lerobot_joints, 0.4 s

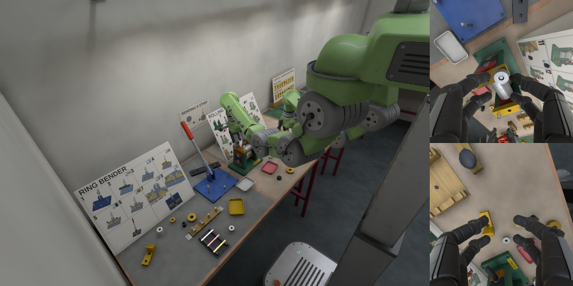R joints 15 -16 39 87 55 -142 -111, 421 -289 110, 0 0 -100, -87 49 0, 39, tips 18 -27 146, 18 27 146, -18 28 147, -18 -27 146. L joints -21 24 28 55 139 136 -56, 553 -28 166, -8 -15 -99, 88 -48 0, 35, tips 18 25 146, 18 -26 147, -18 -24 146, -18 24 146. Torso joints 829. Base. Camera -61 698 841, 61 -55 -58, -71 -71 -7
{"right_j1.pos": 14.9, "right_j2.pos": -16.3, "right_j3.pos": 39.1, "right_j4.pos": 87.1, "right_j5.pos": 55.2, "right_j6.pos": -141.8, "right_j7.pos": -110.5, "right_grip.pos": 31, "right_thumb_x.pos": 18.3, "right_thumb_y.pos": -27.3, "right_thumb_z.pos": 146.5, "right_index_x.pos": 18.4, "right_index_y.pos": 27.4, "right_index_z.pos": 146.3, "right_middle_x.pos": -18.4, "right_middle_y.pos": 27.7, "right_middle_z.pos": 146.8, "right_ring_x.pos": -18.4, "right_ring_y.pos": -27.5, "right_ring_z.pos": 146.3, "left_j1.pos": -21.0, "left_j2.pos": 23.9, "left_j3.pos": 27.8, "left_j4.pos": 54.5, "left_j5.pos": 138.6, "left_j6.pos": 136.4, "left_j7.pos": -56.0, "left_grip.pos": 28, "left_thumb_x.pos": 18.1, "left_thumb_y.pos": 25.5, "left_thumb_z.pos": 146.3, "left_index_x.pos": 18.4, "left_index_y.pos": -25.6, "left_index_z.pos": 146.8, "left_middle_x.pos": -18.4, "left_middle_y.pos": -23.6, "left_middle_z.pos": 145.8, "left_ring_x.pos": -18.4, "left_ring_y.pos": 23.7, "left_ring_z.pos": 145.9, "t1.pos": 828.8, "forward.pos": 0.0, "left.pos": 0.0, "turn_left.pos": 0.0}

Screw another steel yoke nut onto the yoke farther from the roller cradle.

{"right_j1.pos": 14.9, "right_j2.pos": -16.3, "right_j3.pos": 39.1, "right_j4.pos": 87.2, "right_j5.pos": 55.2, "right_j6.pos": -141.8, "right_j7.pos": -110.5, "right_grip.pos": 30, "right_thumb_x.pos": 18.2, "right_thumb_y.pos": -27.6, "right_thumb_z.pos": 146.4, "right_index_x.pos": 18.4, "right_index_y.pos": 27.5, "right_index_z.pos": 146.3, "right_middle_x.pos": -18.4, "right_middle_y.pos": 27.4, "right_middle_z.pos": 146.8, "right_ring_x.pos": -18.4, "right_ring_y.pos": -27.8, "right_ring_z.pos": 146.2, "left_j1.pos": -20.4, "left_j2.pos": 17.4, "left_j3.pos": 38.4, "left_j4.pos": 56.9, "left_j5.pos": 127.3, "left_j6.pos": 149.2, "left_j7.pos": -57.6, "left_grip.pos": 28, "left_thumb_x.pos": 18.1, "left_thumb_y.pos": 25.9, "left_thumb_z.pos": 146.3, "left_index_x.pos": 18.4, "left_index_y.pos": -25.3, "left_index_z.pos": 146.0, "left_middle_x.pos": -18.4, "left_middle_y.pos": -24.4, "left_middle_z.pos": 146.0, "left_ring_x.pos": -18.4, "left_ring_y.pos": 24.4, "left_ring_z.pos": 146.0, "t1.pos": 828.8, "forward.pos": 0.1, "left.pos": -0.1, "turn_left.pos": 0.0}
